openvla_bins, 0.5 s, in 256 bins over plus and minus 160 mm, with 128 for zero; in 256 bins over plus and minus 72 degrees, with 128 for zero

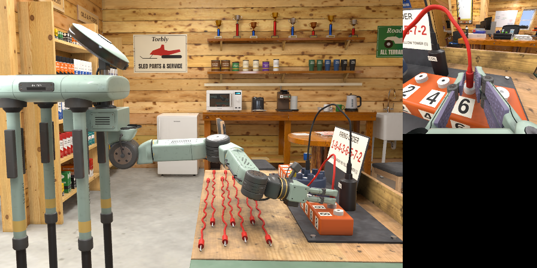R 391 190 1190, 96 17 23, 21 11 -97, 20. Base. Camera 432, 0 -99 -12

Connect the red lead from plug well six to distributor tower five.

112 120 124 128 128 128 51 128 128 128
